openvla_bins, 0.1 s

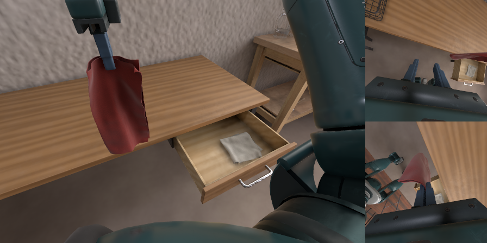R -162 -130 353, 0 73 68, -23 -66 71, 3. L -419 67 193, -3 27 96, 87 -46 16, 38. Base. Head -29 43. Camera 1303, 0 -73 -68

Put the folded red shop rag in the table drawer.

132 128 128 128 131 131 0 128 128 128 128 128 128 89 128 128 128 128 128
